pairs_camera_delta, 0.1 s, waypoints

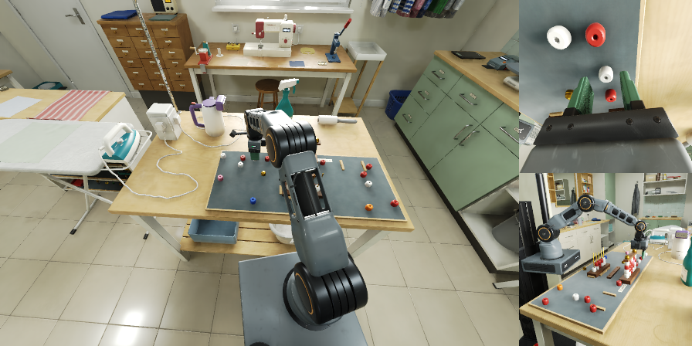R -19 -92 869, 0 64 77, 6 -77 63, 44. Base. Camera 672, 0 -63 -77

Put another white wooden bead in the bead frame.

position x=+0 y=+1 z=+3 rotation rx=+0.4 ry=+0.5 rz=+0.4 | base forward=+0 left=+0 turn_left=+0.0
